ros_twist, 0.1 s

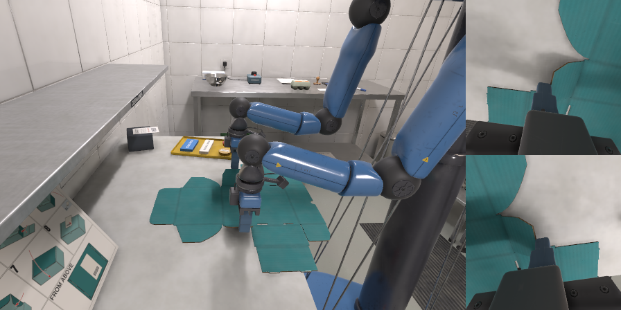R 469 -245 902, 4 0 -100, -5 -100 0, 0. L 488 107 903, 4 0 -100, -5 -100 0, 0. Base. Camera 604 674 1387, -12 -89 -43, -99 12 3

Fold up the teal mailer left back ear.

right_twist: {linear: {x: -0.005, y: -0.101, z: -0.067}, angular: {x: 0.69, y: -0.02, z: 0.09}}
right_gripper: {position: 0.000}
left_twist: {linear: {x: 0.009, y: 0.112, z: -0.065}, angular: {x: -0.69, y: 0.02, z: 0.00}}
left_gripper: {position: 0.000}
cmd_vel: {linear: {x: 0.000, y: 0.000}, angular: {z: 0.00}}
